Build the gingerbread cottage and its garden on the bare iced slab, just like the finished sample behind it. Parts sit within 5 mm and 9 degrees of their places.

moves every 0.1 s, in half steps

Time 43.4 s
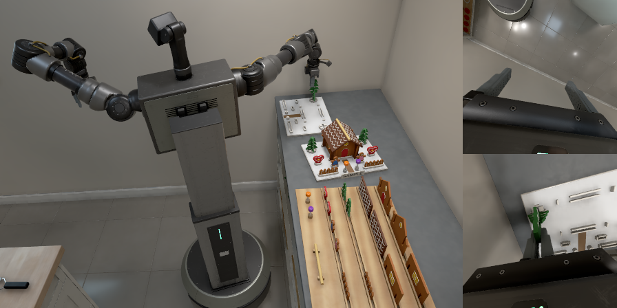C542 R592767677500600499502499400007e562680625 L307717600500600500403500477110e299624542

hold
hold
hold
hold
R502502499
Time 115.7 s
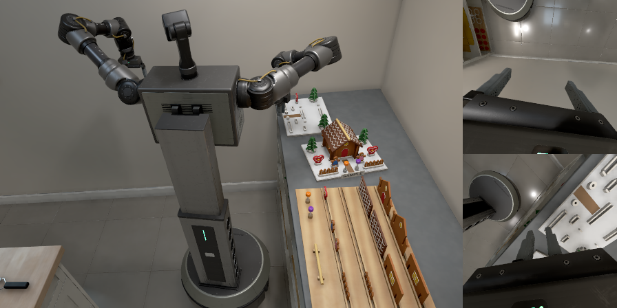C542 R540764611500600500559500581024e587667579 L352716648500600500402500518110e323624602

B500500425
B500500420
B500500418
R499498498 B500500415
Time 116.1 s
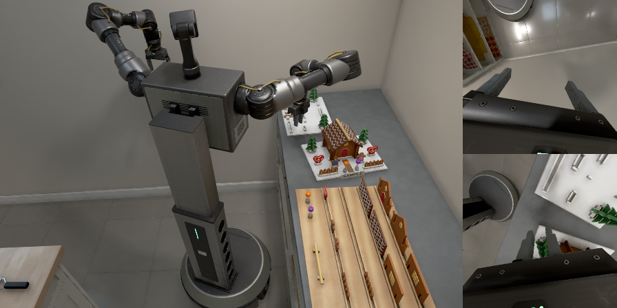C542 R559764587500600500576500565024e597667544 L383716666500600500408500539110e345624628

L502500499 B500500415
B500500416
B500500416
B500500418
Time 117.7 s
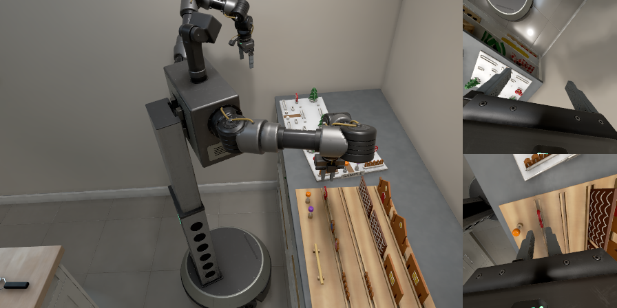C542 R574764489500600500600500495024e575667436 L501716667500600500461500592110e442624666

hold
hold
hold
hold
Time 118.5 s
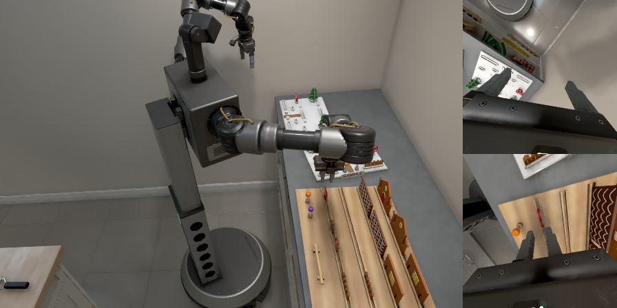C542 R573765489500600500600500495024e575668436 L501716667500600500461500592110e443624666

R504548507
R503546505500498500500
R502534503
R501518502
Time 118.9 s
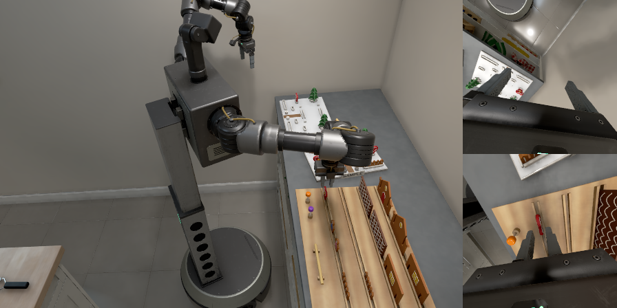C542 R574775490500600500600500496024e576674438 L501716667500600500461500592110e443624666

hold
R500500500
hold
hold
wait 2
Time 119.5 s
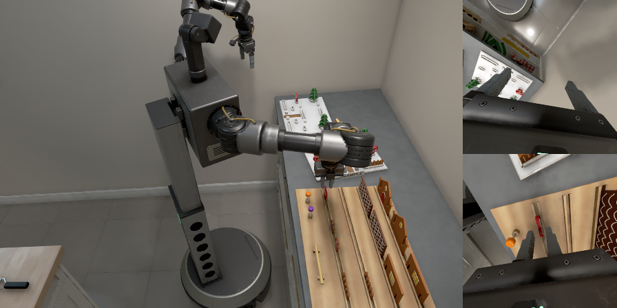C542 R575776490500600500600500496024e576675438 L501716667500600500461500592110e443624666

R501500497
hold
hold
hold
R498512501
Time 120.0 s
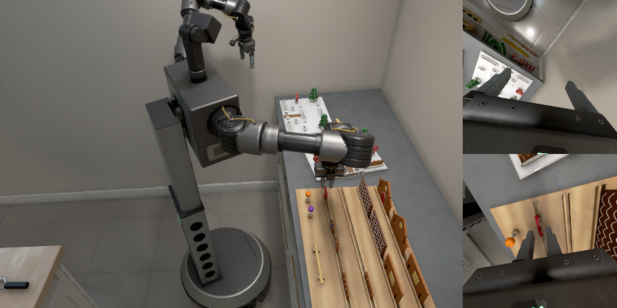C542 R575776490500600500600500496024e576675438 L501716667500600500461500592110e443624666

R498526501
R498542501
R500548500
R500544500502498499500
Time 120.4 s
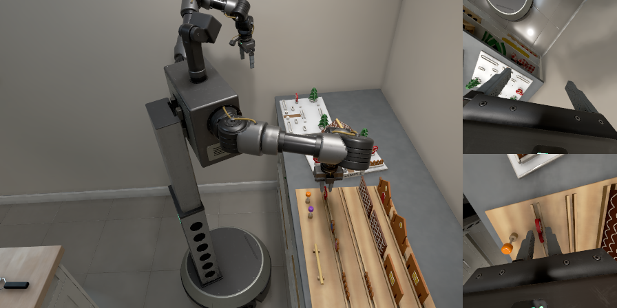C542 R574783490500600500600500496024e576680440 L501716667500600500461500592110e443624666

R500532500
R500516500
hold
hold
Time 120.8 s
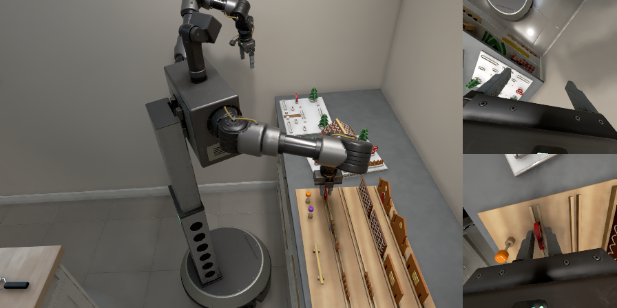C542 R574787490500600500600500497024e576683440 L501716667500600500461500592110e443624666

R500500500500500500493
hold
hold
R500500500500500500494
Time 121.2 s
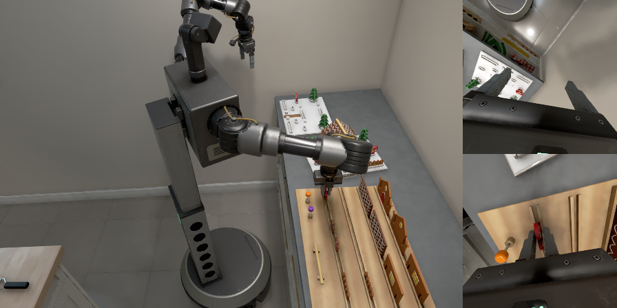C542 R575787490500600500600500497011e576683440 L501716667500600500461500592110e443624666

hold
R498500501500500500497
hold
R500500500500500500497
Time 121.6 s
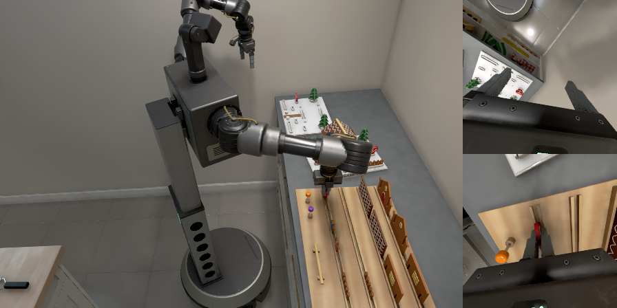C542 R574787490500600500600500497007e576683440 L501716667500600500461500592110e443624666

hold
hold
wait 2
R500482500
R500460500e502466499
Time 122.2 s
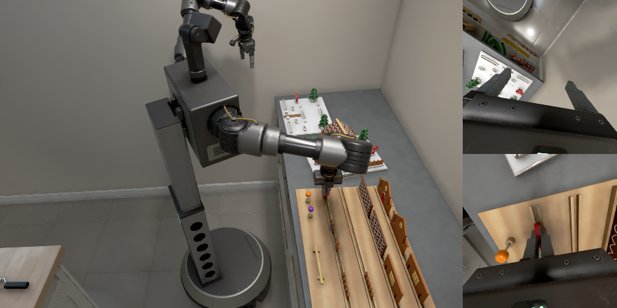C542 R574786490500600500600500497007e576683440 L501716667500600500461500592110e443624666

R500432500
R500412500
R500398500
R500398500
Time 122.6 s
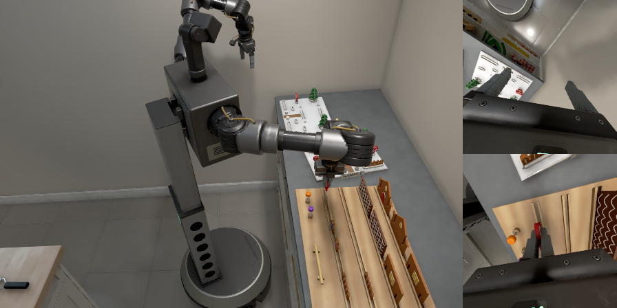C542 R575770490501600501600499497007e575671437 L501716667500600500461500592110e443624666

R499418498
R499444498
R500470500
hold
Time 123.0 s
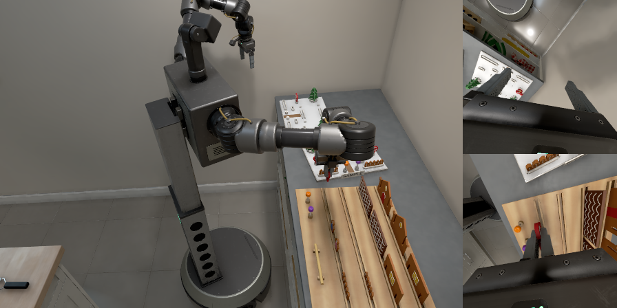C542 R574758490500600500600500497007e574663435 L501716667500600500461500592110e443624666

hold
hold
hold
B500500503
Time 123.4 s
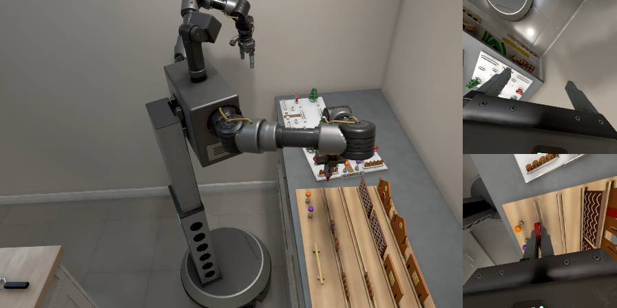C542 R575757490500600500600500497007e574663435 L501716667500600500461500592110e443624666

B500500513
B500500528
L497500502 B500500543
R497498507 L494502506 B500500555
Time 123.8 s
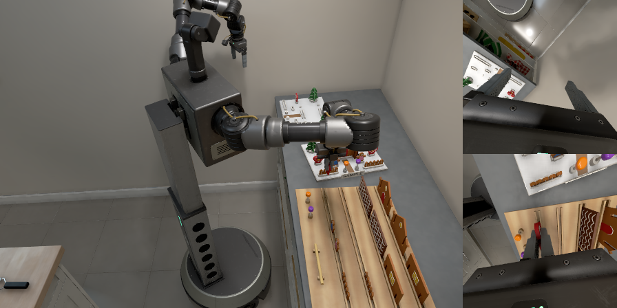C542 R577758502500600501600500506007e580663445 L487716671500600500453500588110e432624666

L493502504 B500500564
B500500570
B500500574
L499498498 B500500574
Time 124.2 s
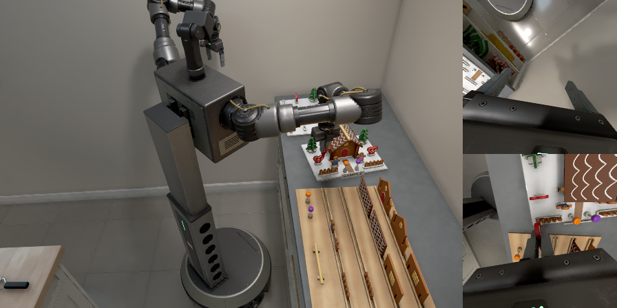C542 R577757531500600500596500527007e592663474 L454716677500600500435500576110e403624660

B500500572
B500500565
R500500500 B500500556
L502500499 B500500543
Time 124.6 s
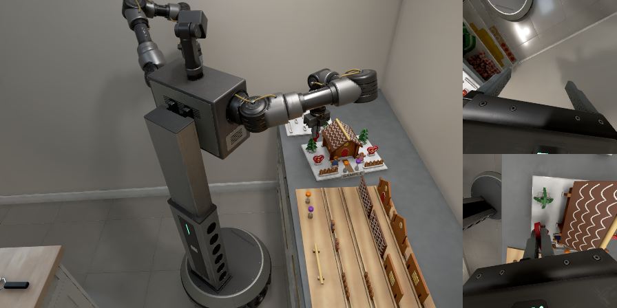C542 R573757555500600500590500544007e598663504 L425716677500600500423500563110e376624650

B500500529
R504500495 L505498497 B500500515
L508498497
R502500496
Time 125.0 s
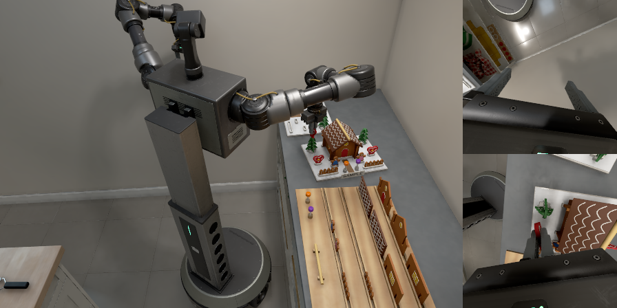C542 R571757560500600500588500547007e599663512 L419716676500600500420500560110e369624646

hold
R500500500
hold
hold
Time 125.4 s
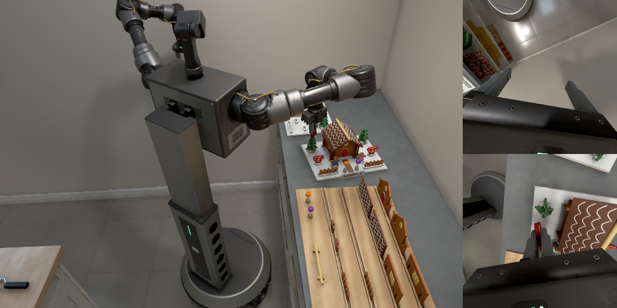C542 R571757560500600500588500547007e599663512 L419716676500600500420500560110e369624646

hold
hold
R501486502
R500474507
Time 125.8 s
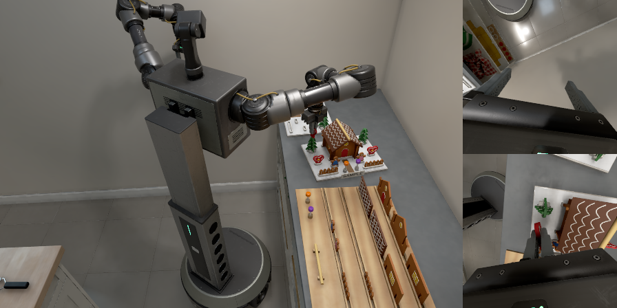C542 R572756560500600500588500547007e599663512 L420716676500600500420500560110e369624646

R500476522500504500500
R499490539500508500500
R500512562500514500500
R502530580500520500500
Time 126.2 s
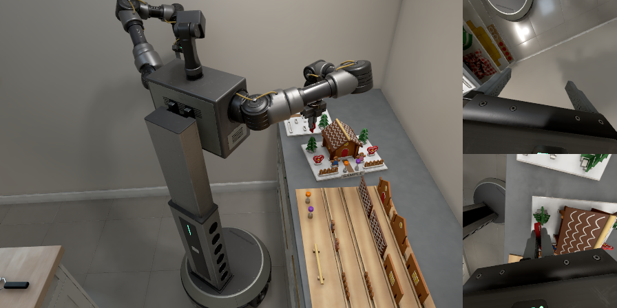C542 R571755569500600500591500541007e597662517 L419716676500600500420500560110e369624646

R503542593500526500500
R502544599500530500500
R500544603500532500500
R500544603500532500500
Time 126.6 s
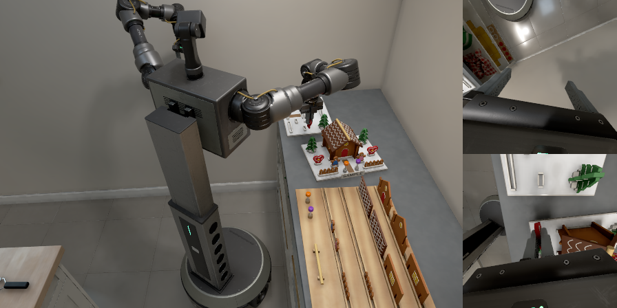C542 R572764589499600499598501522007e592668535 L420716676500600500420500560110e369624646

R502544602502532499500
R502544599502528499500
R502548584502522499500
R502550565501514497500
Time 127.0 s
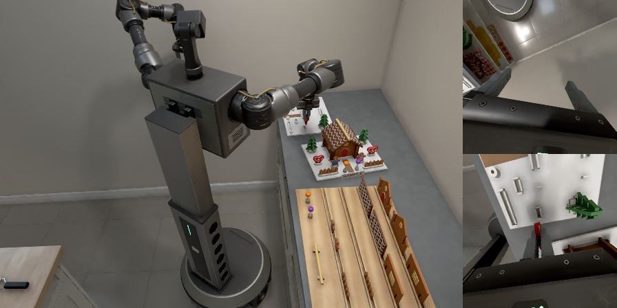C542 R572772605499600500600501505007e582676551 L419716676500600500420500560110e369624646

R501546538501508497500
R502538518
R502524503
hold
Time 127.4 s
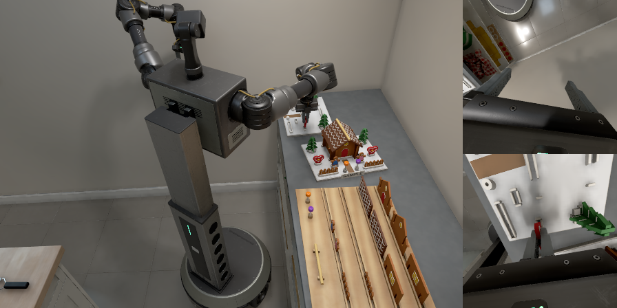C542 R572780610500600500600500502007e577682557 L419716676500600500420500560110e369624646

hold
hold
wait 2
R500500500
R500502500501500502500
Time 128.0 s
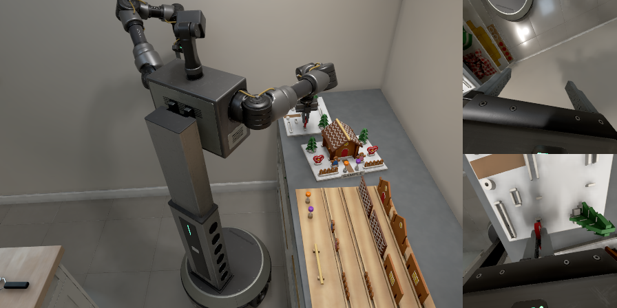C542 R572780610500600500600500502007e577682557 L419716676500600500420500560110e369624646

R497506499
R499510498
R498510501
R500510500
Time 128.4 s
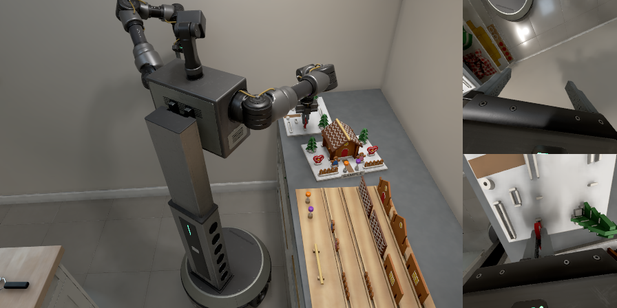C542 R572782610500600500600500502007e577683557 L419716676500600500420500560110e369624646

R500510500
R500510500
R500510500
R500510500
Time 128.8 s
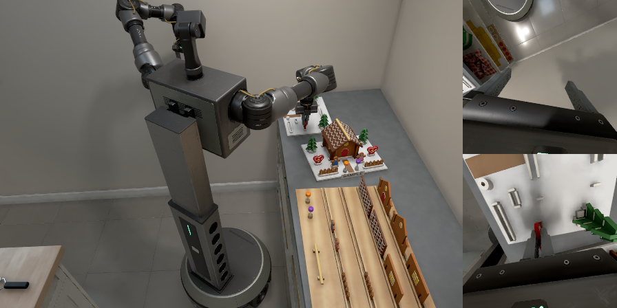C542 R572783611500600500600500502007e577685557 L419716676500600500420500560110e369624646

R500510500
R500510500
R499510498
hold
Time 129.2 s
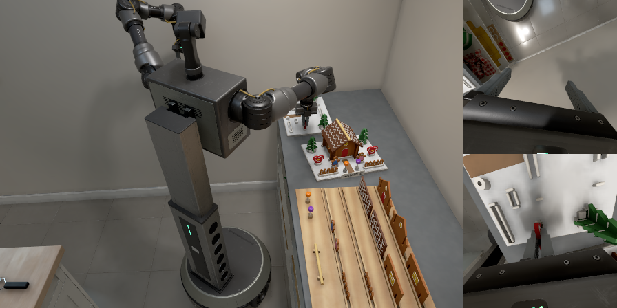C542 R572786610500600500600500502007e576686557 L419716676500600500420500560110e369624646

hold
R500502500500500500517
hold
R500502500
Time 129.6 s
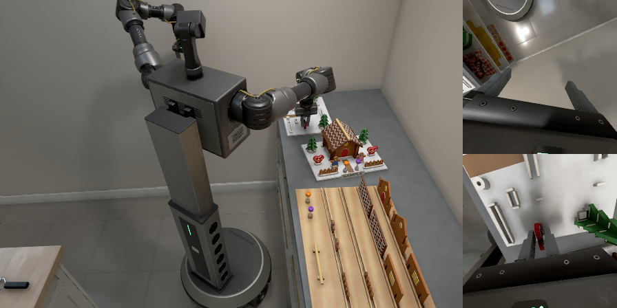C542 R572786610500600500600500502024e576686557 L419716676500600500420500560110e369624646

hold
R499498498
R499484498
R502466499e507468496
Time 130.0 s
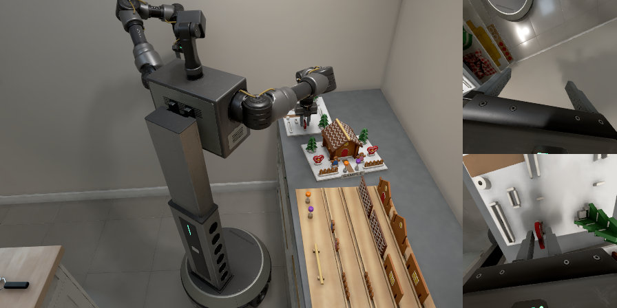C542 R572785610500600500600500502024e576686557 L419716676500600500420500560110e369624646

R505444492
R507432478500498500500
R512432452500490500500
R519440426498480501500
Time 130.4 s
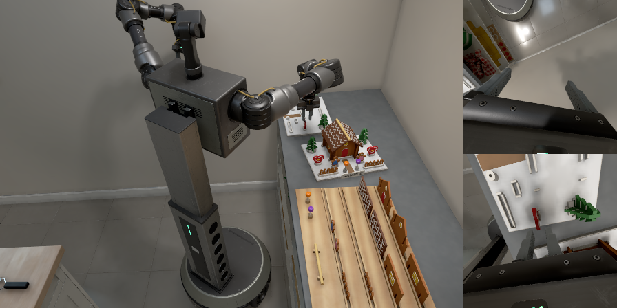C542 R573772604500600501600500506024e582676552 L419716676500600500420500560110e369624646

R524446408498472501500
R526448404498468501500
R524452405500470500500
R521458415500474500500
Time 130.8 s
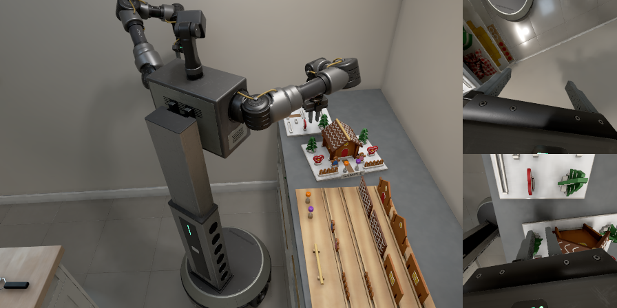C542 R578762586500600501597499526024e592667535 L420716676500600500420500560110e369624646

R515468435498482501500
R511476455498490501500
R505488478498496501500
R503496491
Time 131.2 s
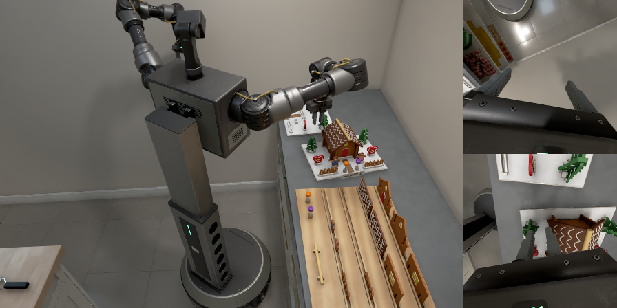C542 R580757578500600501595500533024e596663524 L419716676500600500420500560110e369624646

hold
hold
hold
B500500497
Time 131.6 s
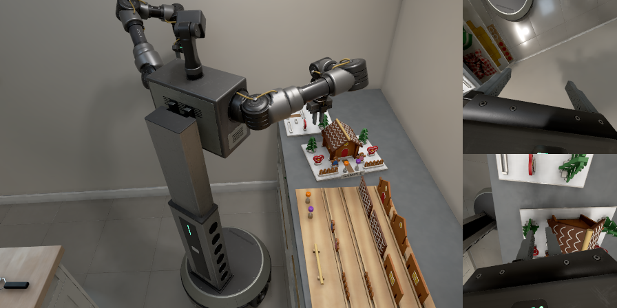C542 R580758578500600500595500533024e596663524 L419716676500600500420500560110e369624646

B500500489
B500500476
L504500500 B500500463
R505502497 B500500451
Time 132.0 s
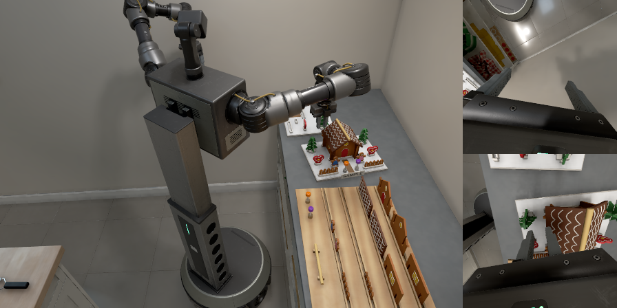C542 R584757567500600500597500525024e595663515 L432716678500600500425500567110e378624650

R504502495 B500500442
L503498498 B500500434
B500500427
R499498498 B500500423
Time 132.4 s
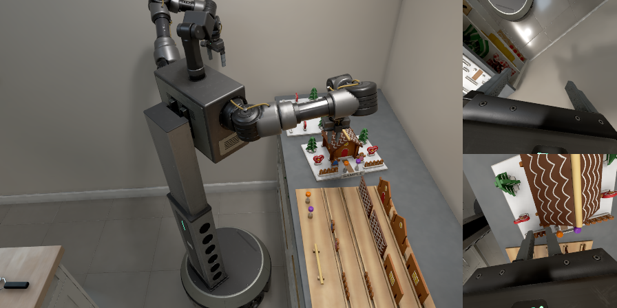C542 R591758537500600500600500505024e592663486 L465716677500600500440500580110e404624661

B500500422
L501498497 B500500423
B500500425
B500500430
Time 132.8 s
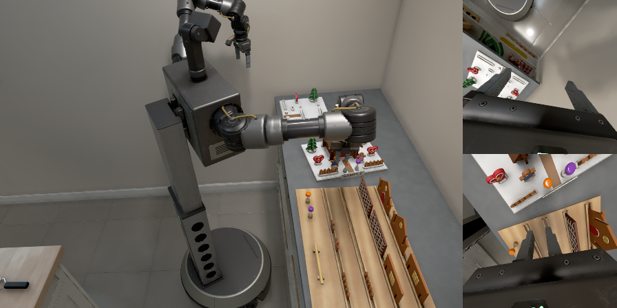C542 R592758503500600500598500482024e580663453 L500716667500600500460500592110e437623666

L498500501 B500500436
B500500446
B500500455
R499500503 L497500502 B500500468
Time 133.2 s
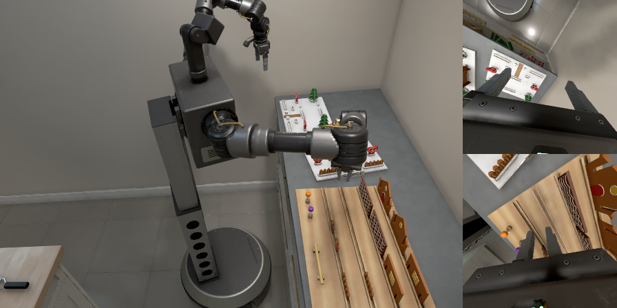C542 R588758481500600500595500468024e568663431 L521716657500600500474500597110e462623665

B500500479
L497500502
R500498504 L495502503
hold
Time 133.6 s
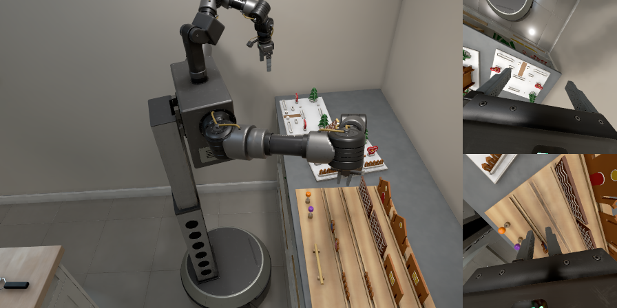C542 R587758478500600500594500465024e564663427 L524716656500600500477500597110e467623664

hold
hold
hold
R494506483500498500500
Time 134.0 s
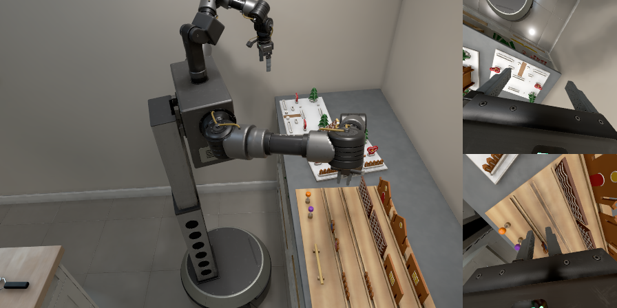C542 R587758478500600500594500465024e564663427 L524716656500600500476500597110e466624664

R484510468500492500500
R472518442500484500500
R464524423500476500500
R457532404500470500500
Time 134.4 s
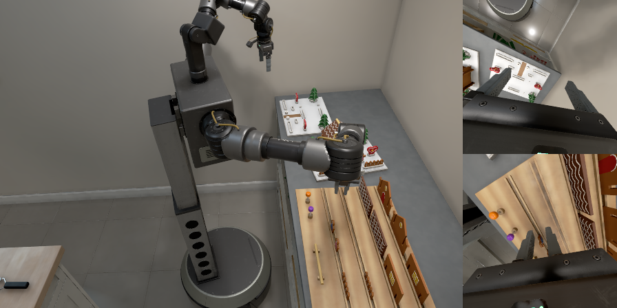C542 R581761466500600500597500477024e561665418 L524716656500600500476500597110e466624664

R454534399500466500500
R457538408500470500500
R466542429500478500500
R478544459
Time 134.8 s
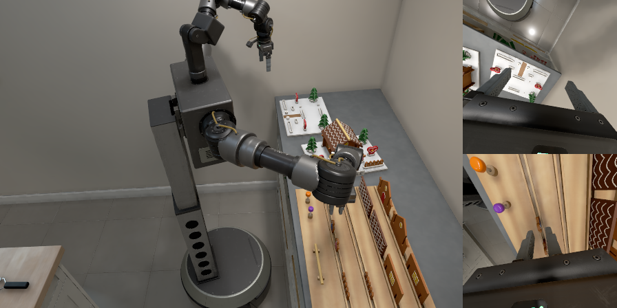C542 R574769449500600500600500496024e551670402 L524716655500600500476500597110e466624664

R491540482
R500524496
R501510497
hold
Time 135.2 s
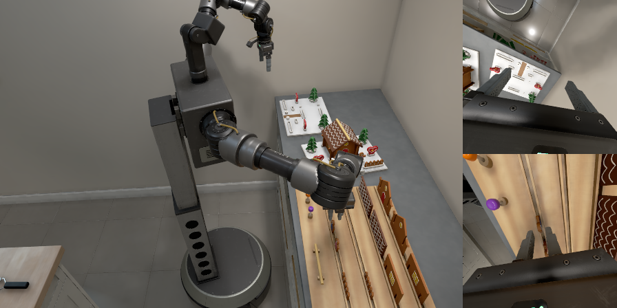C542 R573774448500600500600500496024e550673401 L524716656500600500476500597110e466624664

hold
hold
R498514501500498500500
R498530501e508510509
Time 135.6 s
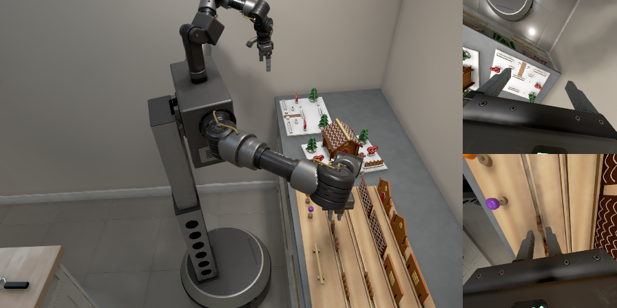C542 R573775448500600500600500497024e550673401 L524716656500600500476500597110e466624664

R498548501
R500554500
R499548498
R500536500
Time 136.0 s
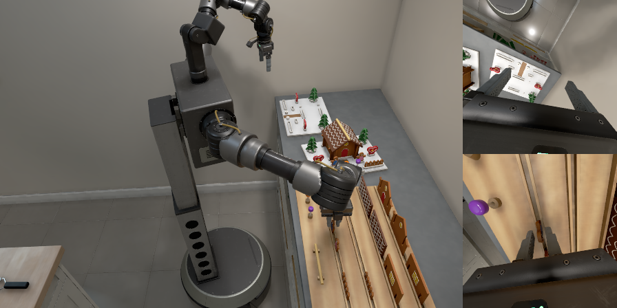C542 R573785448500600500600500497024e552678404 L524716656500600500476500597110e466624664

R500518500
R500506500
hold
R500500500499500498493
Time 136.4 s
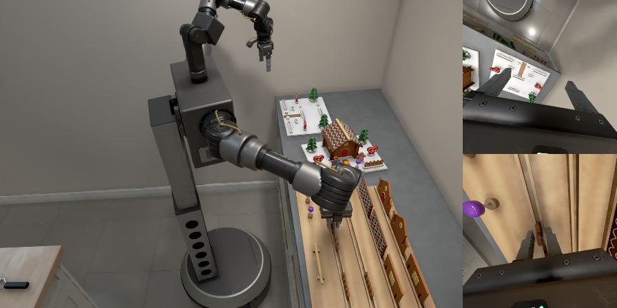C542 R573787448500600500600500497024e552680404 L524716656500600500476500597110e466624664

hold
R500500500500500500493
R498500501500500500494
R498500501500500500495
